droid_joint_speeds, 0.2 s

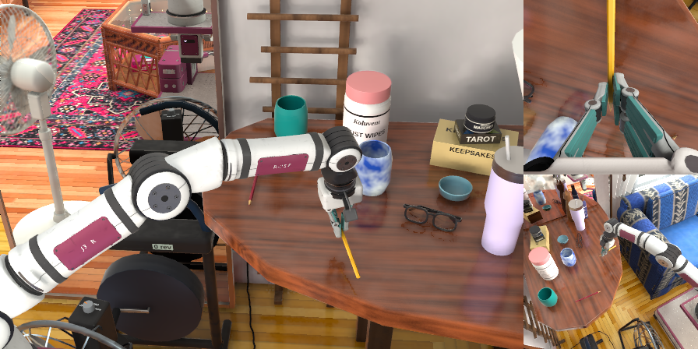R joints 59 59 -12 39 22 74 -86, 725 -642 70, 23 -5 -97, -28 95 -11, 7. Torso joints 275. Camera -397 -597 1058, 79 9 -61, 9 -100 -2

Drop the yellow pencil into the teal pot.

[0.00, -0.36, 0.24, 0.38, 0.35, -0.39, 0.15, 1.00, 0.000]
